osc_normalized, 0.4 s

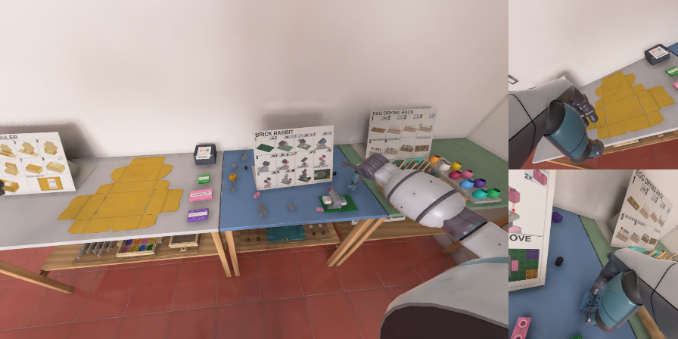R 574 -706 34, 0 0 -100, 58 -82 0, 12, tips 21 34 153, 24 80 154, 9 54 83. L 589 478 394, 1 0 -100, -100 0 -1, 36, tips 21 -30 154, 30 -86 154, 5 -87 154. Base. Camera 169 -27 712, 69 -23 -69, -32 -95 0

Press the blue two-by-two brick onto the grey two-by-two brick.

[-0.070, 0.131, 0.305, 0.001, 0.010, 0.225, 1.00, 0.000, 0.000, 0.000, 0.000, 0.000, 0.000, 0.000, 0.007, -0.014, 0.000, 0.000, 0.000, 0.000, 0.000, 0.000, 0.40, 0.000, 0.000, 0.000, 0.000, 0.000, 0.000, 0.000, 0.000, 0.000, 0.000, 0.000, 0.000]
